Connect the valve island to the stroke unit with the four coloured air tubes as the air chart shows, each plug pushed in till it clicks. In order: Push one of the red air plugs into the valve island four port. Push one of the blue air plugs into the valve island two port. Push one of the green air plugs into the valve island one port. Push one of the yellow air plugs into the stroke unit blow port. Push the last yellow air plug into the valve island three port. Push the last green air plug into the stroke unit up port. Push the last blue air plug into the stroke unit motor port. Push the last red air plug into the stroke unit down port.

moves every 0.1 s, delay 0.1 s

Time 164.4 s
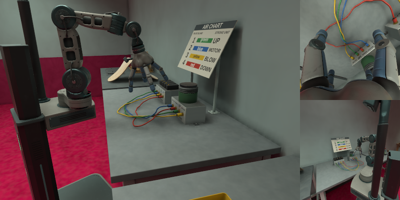C518 R498559492525597505595475519161t500407658i593500657m500594657r407500657e411484480

hold
hold
hold
hold
hold
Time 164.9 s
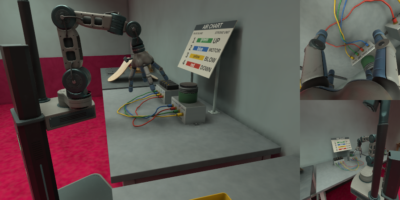C518 R498559492525597505595474519161t500407658i593500657m500594657r407500657e411484480

hold
hold
hold
hold
hold
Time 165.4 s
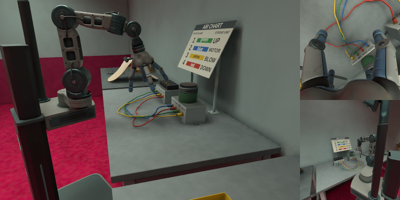C518 R498559492525597505595475519161t500407658i593500657m500594657r407500657e411484480

done
